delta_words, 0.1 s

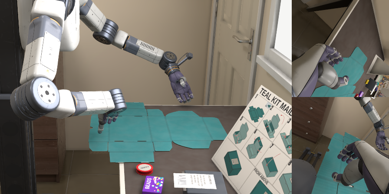R -139 660 1461, -22 94 27, 3 -27 96, 40, tips 15 19 124, 21 75 125, 4 75 125, -12 75 122, -27 77 109. L 202 647 1812, 8 0 -100, -49 -87 -3, 43, tips 15 -18 124, 21 -76 125, 4 -76 125, -12 -77 122, -28 -79 109. Base. Camera 720, 1 35 94, 100 -3 0

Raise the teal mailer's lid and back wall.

R left 21 down 4 away 12 tipaway 8 ccw 11 tipleft 2 open 1t500500500i501499499m500499500r500500500l500500500 L left 1 tipaway 0 open 1t500500500i500500500m500500500r500500500l500500500 B500500500
